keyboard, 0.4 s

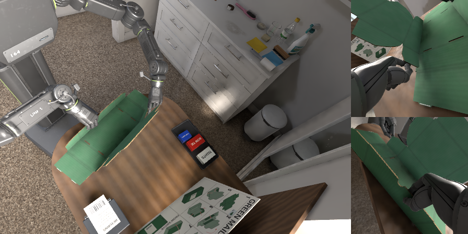R -189 838 398, 1 100 0, 94 -1 -35, 0, tips 14 31 102, 17 41 105, 3 39 103, -11 38 102, -23 40 92. L 66 866 535, 1 99 -11, -2 11 99, 0, tips 27 -66 79, 23 -89 104, 5 -34 54, -8 -31 49, -18 -31 46. Base. Camera 888, 19 86 48, 98 -22 0

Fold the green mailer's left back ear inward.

L> a47 r13 w1 q9 index 0 -1 -2
